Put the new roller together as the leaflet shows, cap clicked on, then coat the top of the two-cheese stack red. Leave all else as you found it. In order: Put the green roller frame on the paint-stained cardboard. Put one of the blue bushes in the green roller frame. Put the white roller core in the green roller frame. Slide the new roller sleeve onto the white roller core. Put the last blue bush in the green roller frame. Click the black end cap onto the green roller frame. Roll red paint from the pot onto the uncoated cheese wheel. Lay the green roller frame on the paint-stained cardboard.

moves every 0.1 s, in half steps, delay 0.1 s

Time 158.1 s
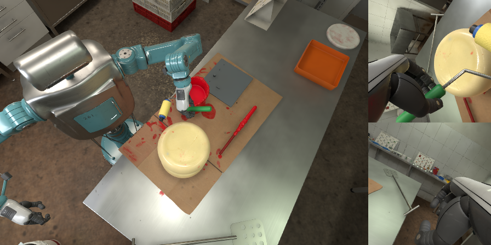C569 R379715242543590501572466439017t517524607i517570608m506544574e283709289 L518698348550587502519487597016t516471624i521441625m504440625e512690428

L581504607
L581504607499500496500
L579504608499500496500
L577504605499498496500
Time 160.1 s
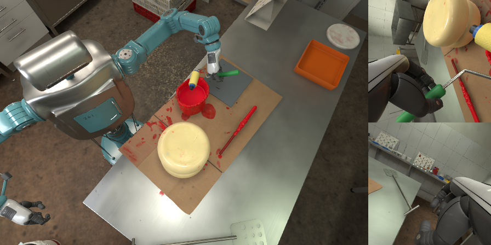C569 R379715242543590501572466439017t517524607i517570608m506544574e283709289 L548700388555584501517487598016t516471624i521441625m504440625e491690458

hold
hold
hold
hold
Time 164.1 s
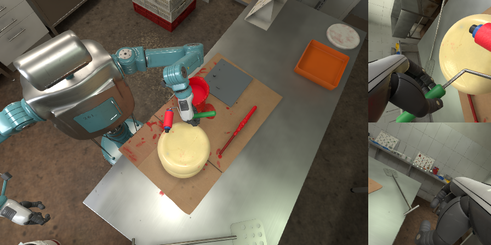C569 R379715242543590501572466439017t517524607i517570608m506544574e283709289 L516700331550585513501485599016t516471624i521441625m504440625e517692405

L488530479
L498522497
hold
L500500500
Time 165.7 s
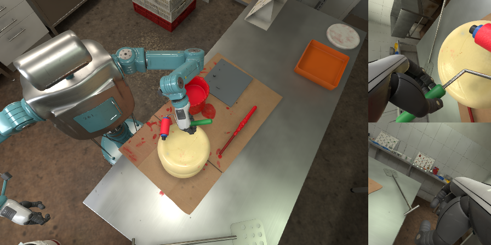C569 R379715242543590501572466439017t517524607i517570608m506544574e283709289 L515704328549586512501485599016t516471624i521441625m504440625e517693403

L502512499
L504526499498502501500
L506536501
L513536500
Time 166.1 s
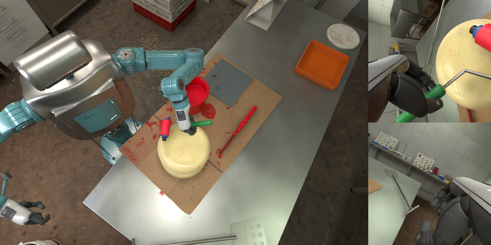C569 R379715242543590501572466439017t517524607i517570608m506544574e283709289 L516709328549586511502486599016t516471624i521441625m504440625e517695406

L536522497
L562508495
L576500494
L579500494
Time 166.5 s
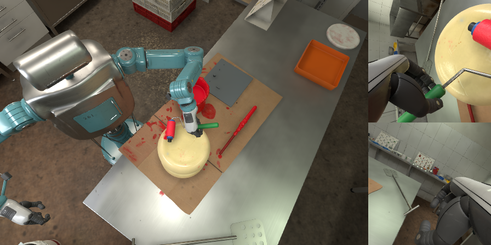C569 R379715242543590501572466439017t517524607i517570608m506544574e283709289 L527712327549586511502486599016t516471624i521441625m504440625e517697409

L578500495
L576500494
L578498493
L578498493
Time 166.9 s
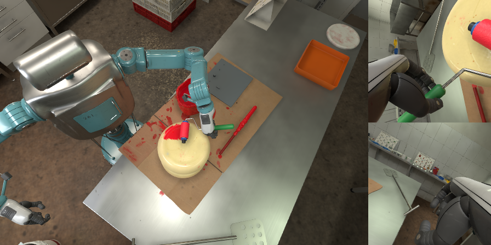C569 R379715242543590501572466439017t517524607i517570608m506544574e283709289 L543712326549587511502486599016t516471624i521441625m504440625e517698407

L579500494
L575500495
L565494495
L551484493
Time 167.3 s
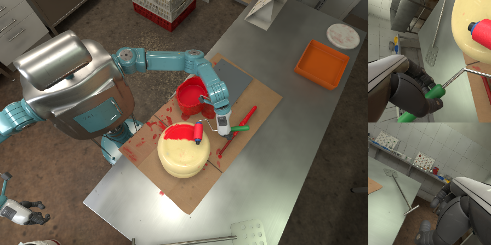C569 R379715242543590501572466439017t517524607i517570608m506544574e283709289 L559712325549587511502486599016t516471624i521441625m504440625e517697403

L530476487
L516470475
L512480450e497478444
L512494427
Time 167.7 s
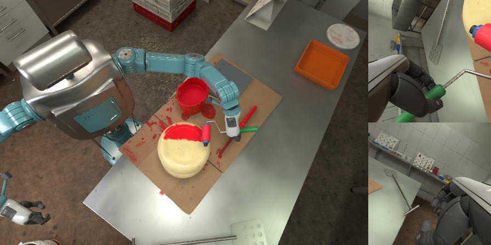C569 R379714242543590501572466439017t517524607i517570608m506544574e283709289 L564707319549587511502486599016t516471624i521441625m504440625e517694394

L507506428
L501514446t501478492m500506498
L489522473
L475526494
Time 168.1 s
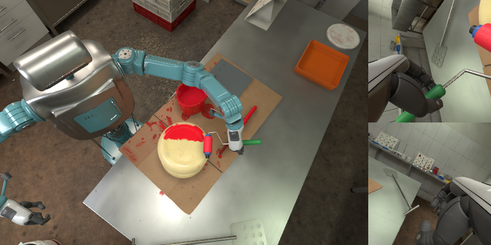C569 R379715242543590501572466439017t517524607i517570608m506544574e283709289 L564710308549586511502486599016t516471624i521440625m504440625e516693384

L454520506
L434508506
L422502507
L421500506
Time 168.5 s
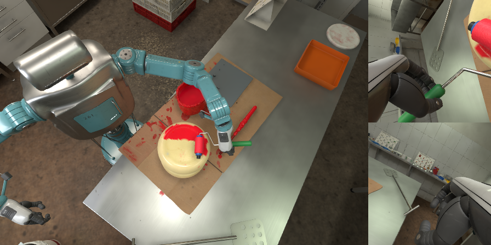C569 R379715242543590501572466439017t517524607i517570608m506544574e283709289 L552712309550586511502486599016t516470624i521440625m504440625e517697390

L421502506
L422500507
L422500507
L421500506e501494504
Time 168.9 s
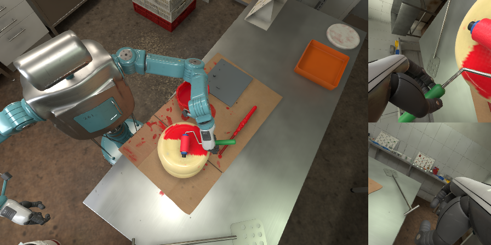C569 R379715242543590501572466439017t517524607i517570608m506544574e283709289 L535713310550586511502486599016t516470624i521440625m504440626e517698392

L421500506e500494497
L421500506e499498493
L422498505
L425496505
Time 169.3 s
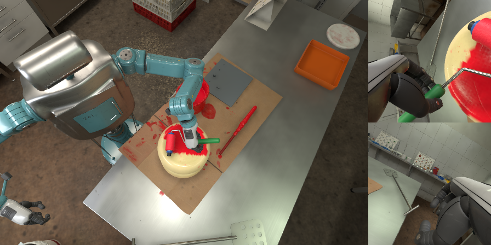C569 R379714242543590501572466439017t517524607i517570608m506544574e283709289 L517712312549586511502486599016t516470624i521440625m504440626e517697391

L442486504
L464476500
L485474481
L499476460
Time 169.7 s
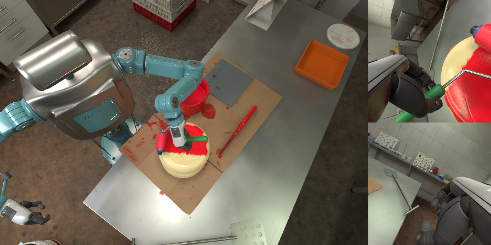C569 R379715242543590501572466439017t517524607i517570608m506544574e283709289 L510709311549586511502486599015t516470624i521440625m504440625e516695386

L508486435
L511496423
L510512439
L513524465
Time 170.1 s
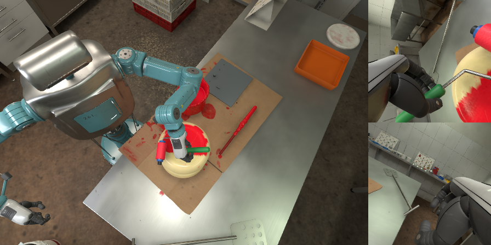C569 R379715242543590501572466439017t517524607i517570608m506544574e283709289 L512708297549586512501486599015t516470624i521440625m504440625e513694375

L526526485
L543520494
L562510495i499514495m500508497
L572504495
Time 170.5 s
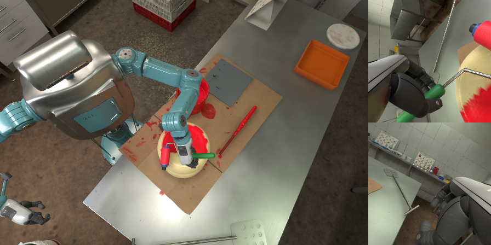C569 R379715242543590501572466439017t517524607i517570608m506544574e283709289 L520712295549586512502486599015t516470624i522440625m504440626e513696376

L576500494t502480493m500508496
L579500494
L579498494
L578500493
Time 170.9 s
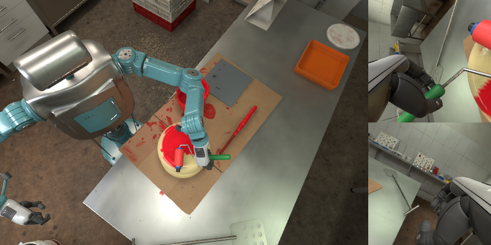C569 R379715242543590501572466439017t517524607i517570608m506544574e283709289 L537712294549587512502486599015t516470624i522440625m504440625e513696376

L576500494
L576500494
L576498494
L571494493
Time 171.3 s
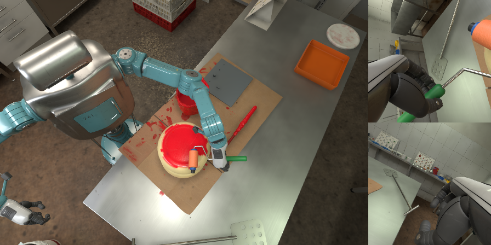C569 R379715242543590501572466439017t517524607i517570608m506544574e283709289 L553712292548587511502486599015t516471624i522440625m504440625e512693372

L548476496
L522456498
L506450498
L502456499
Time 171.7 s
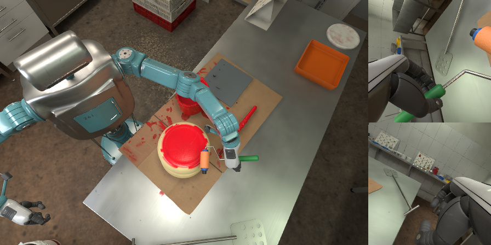C569 R379715242543590501572466439017t517524607i517570608m506544574e283709289 L560705292549587511502486599015t516471624i522440625m504440625e509687367

L502474499
hold
L500498500
hold
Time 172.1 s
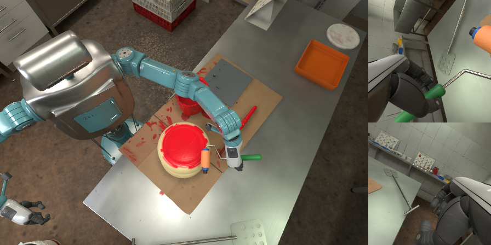C569 R379715242543590501572466439017t517524607i517570608m506544574e283709289 L560702291549586511502486599015t516471624i522440625m504440625e508685366

hold
hold
hold
hold
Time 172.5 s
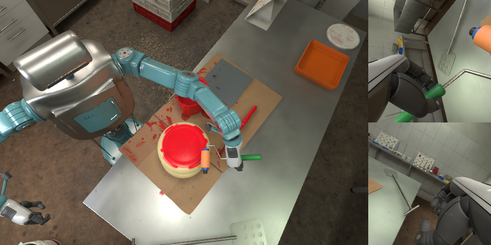C569 R379715242543590501572466439017t517524607i517570608m506544574e283709289 L560702291549586511502486599015t516471624i522440625m504440625e508685366

hold
hold
hold
hold
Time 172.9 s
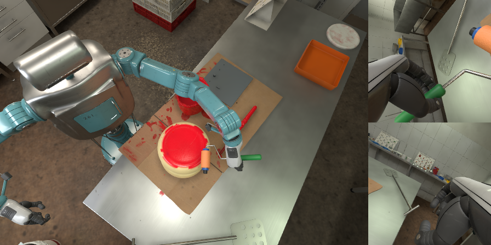C569 R379715242543590501572466439017t517524607i517570608m506544574e283709289 L560702291549586511502486599015t516471624i522440625m504440625e508685366

hold
hold
L501500504
L507504522498494504500
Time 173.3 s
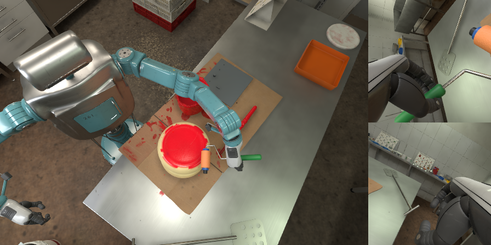C569 R379715242543590501572466439017t517524607i517570608m506544574e283709289 L560702292549586511502486599015t516471624i522440625m504440625e508685366

L514508547496488508500e523508546
L524516580494480515500
L532520607492474519500
L538522620492472522500
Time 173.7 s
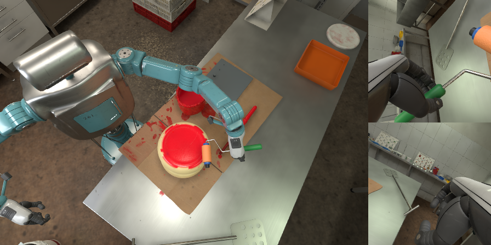C569 R379715242543590501572466439017t517524607i517570608m506544574e283709289 L565705307540591513489490599015t516471624i522440625m504440625e514689380

L539524625490470523500
L537524626490470523500
L537526626492470522500t500480493i499515494
L536534624492470522500
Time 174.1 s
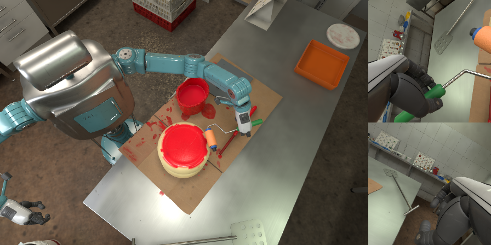C569 R379715242543590501572466439017t517524607i517570608m506544574e283709289 L572711333522597513470494595015t516471624i522440625m504440625e518694400

L534546618490470523500
L526568604490470523500
L518590588493472521500
L507610568494476518500
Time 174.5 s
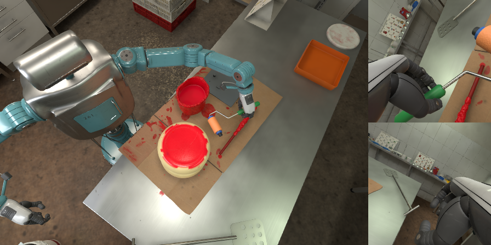C569 R379715242543590501572466439017t517524607i517570608m506544574e283709289 L577725355504599510451493587015t515471624i522441625m504440625e516699417

L501620553494480515500
L497624545494480515500
L496624541494480515500e484504541
L496624541494480515500
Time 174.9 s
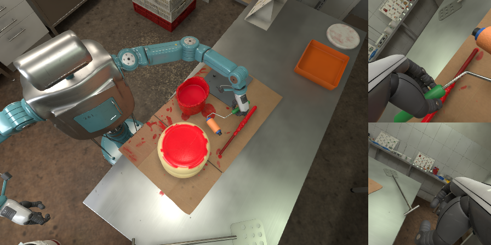C569 R379715242543590501572466439017t517524607i517570608m506544574e283709289 L576751365492600505439491579015t515471624i522441625m504440625e512702428

L498622542493480513500
L496620541494482512500
L497610538496484511500
L498582524496490508500
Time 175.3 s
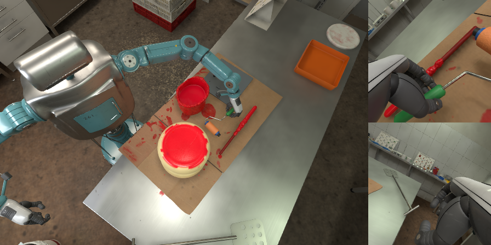C569 R379714242543590501572466439017t517524607i517570608m506544574e283709289 L575775373483598499430488571015t515471624i522441625m504440625e511706430

L499556511498494504500t502479493
L500538503
L498530501
L500516500
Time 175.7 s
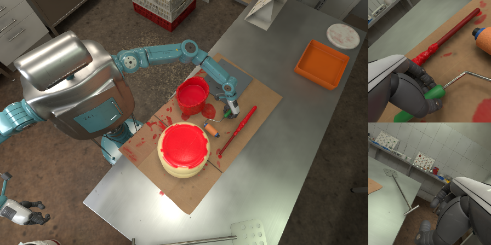C569 R379715242543590501572466439017t517524607i517570608m506544574e283709289 L575785375481598498429487569015t515471624i522441625m504440625e511710428

hold
hold
hold
hold
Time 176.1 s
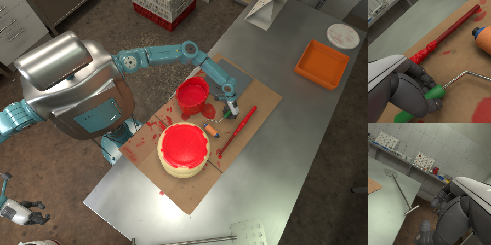C569 R379715242543590501572466439017t517524607i517570608m506544574e283709289 L575786375481598498429487569015t515471624i522441625m504440625e511711428

hold
Lt501489498i499507498m501503499
Lt501500500i500501500m500501500
Lt500501500i500499500m500499500
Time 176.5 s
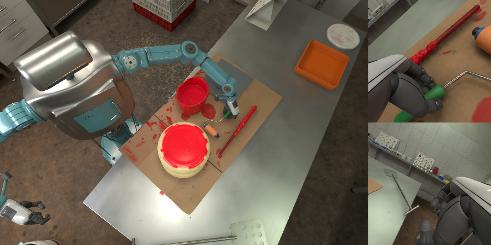C569 R379715242543590501572466439017t517524607i517570608m506544574e283709289 L575786375481598498429487569017t515472624i522440625m504440625e511711428

Lt500501500i500499500m500498500
Lt500501500i500498500m500498500
Lt500502500i500497500m500497500
Lt500508500i500489500m500490500
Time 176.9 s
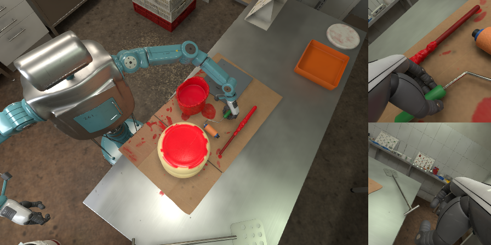C569 R379715242543590501572466439017t517524607i517570608m506544574e283709289 L575786375481598498429487569022t515474624i522437626m504437625e511711428

Lt500512500i500485500m500485500
Li499486500m500489500
Lt500505500m500488500
Lm500491501
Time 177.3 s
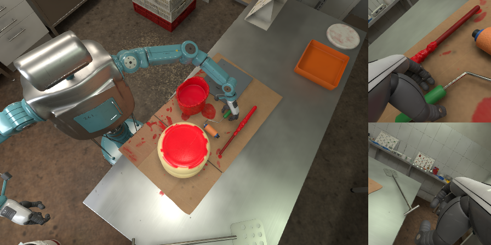C569 R379715242543590501572466439017t517524607i517570608m506544574e283709289 L575786375481598498429488569047t515485624i521421626m504424624e511711428

Lm501492501
Lm501494501
Lm500494501
Lm500495501
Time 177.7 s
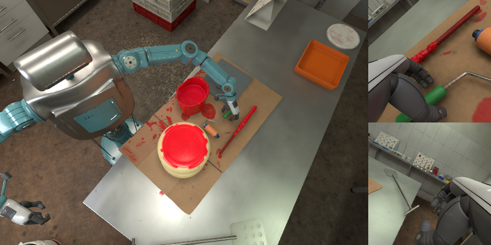C569 R379715242543590501572466439017t517524607i517570608m506544574e283709289 L575785375481598498429488569051t515486624i521421626m505420625e511710428

hold
Lm500496501
L499502498m500497501
L499494498
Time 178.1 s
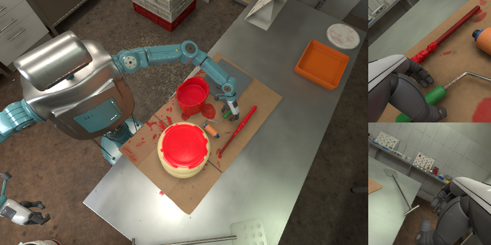C569 R379715242543590501572466439017t517524607i517570608m506544574e283709289 L575785375481598498429488569051t515486624i521421626m504419625e511710428

L499480498
L500460500m500501501
L500444500m500503500
L501432502m500504500
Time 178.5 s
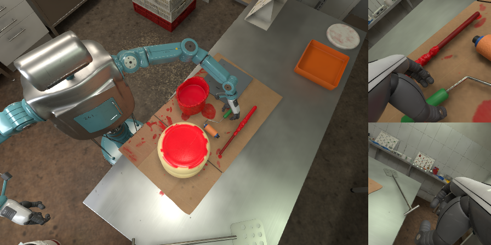C569 R379715242543590501572466439017t517524607i517570608m506544574e283709289 L575778375481598498429488569051t515486624i521421626m504418626e511707430

L500424500
L500420500
L500418500
L500428500
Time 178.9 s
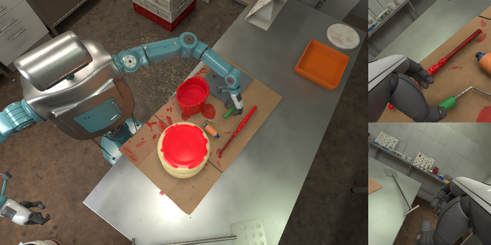C569 R379715242543590501572466439017t517524607i517570608m506544574e283709289 L575762375481598498429487569050t515486624i521421626m504421626e510701434

L500444500
L500466500
hold
hold
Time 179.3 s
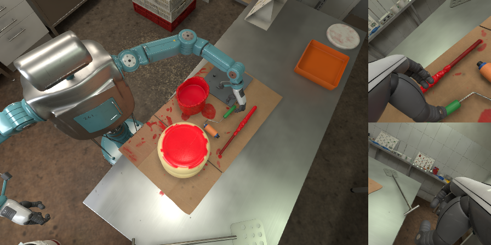C569 R379715242543590501572466439017t517524607i517570608m506544574e283709289 L575753375481598498429488569050t515486624i521421626m504421626e510699434

hold
L500500500
hold
hold
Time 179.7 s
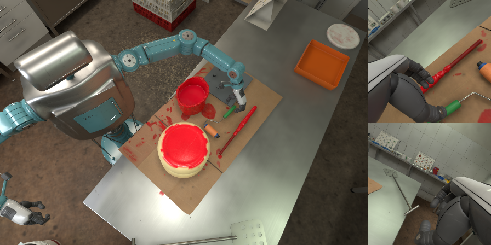C569 R379715242543590501572466439017t517524607i517570608m506544574e283709289 L575753375481598498429487569050t515486624i521421626m504421626e510699434

hold
hold
hold
hold
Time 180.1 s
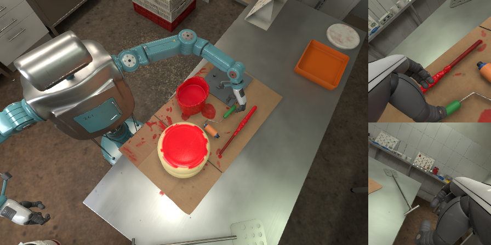C569 R379715242543590501572466439017t517524607i517570608m506544574e283709289 L575753375481598498429487569050t515486624i521421626m504421626e510699434

hold
hold
hold
hold
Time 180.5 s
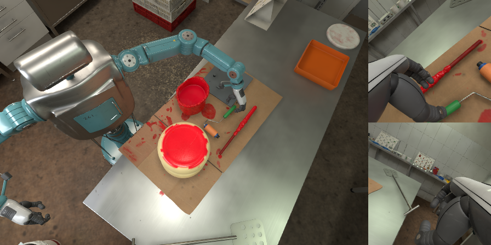C569 R379715242543590501572466439017t517524607i517570608m506544574e283709289 L575753375481598498429487569050t515486624i521421626m504421626e510699434

hold
hold
